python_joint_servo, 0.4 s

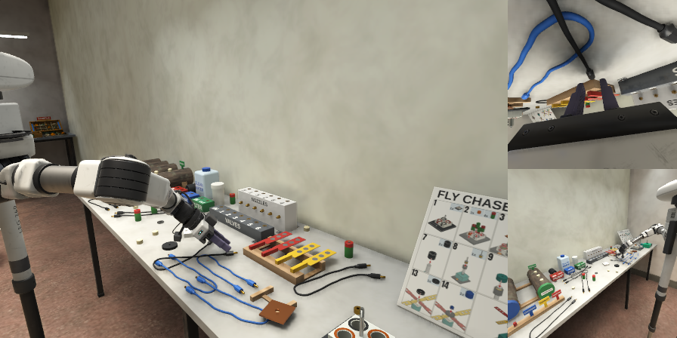R joints 31 94 -116 122 32 -72 -74, 741 183 39, 70 6 -71, -8 100 0, 28. Torso joints 616. Base. Camera 784 -798 504, 6 97 -22, 100 -7 -4
arm.servo_j([0.540, 1.647, -2.019, 2.137, 0.553, -1.257, -1.284])
arm.gripper.move(0.028)
torso.move(0.616)
base.move(0.000, 0.000, 0.000)

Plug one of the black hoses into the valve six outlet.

arm.servo_j([0.532, 1.618, -2.048, 2.118, 0.512, -1.250, -1.273])
